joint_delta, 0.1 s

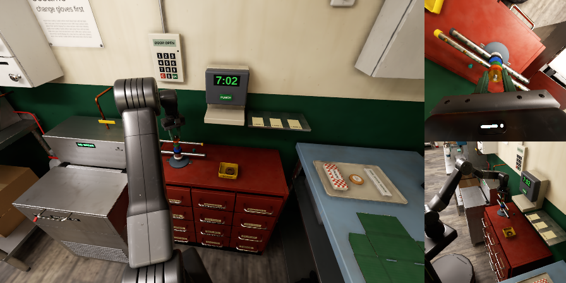R joints 18 57 50 0 73 -20, 671 -273 180, 0 0 -100, -3 100 0, 29. Torso joints 482. Base. Camera -93 -45 756, 68 -40 -62, -51 -86 0

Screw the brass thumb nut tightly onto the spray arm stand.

R500501498500502775471 B500500500
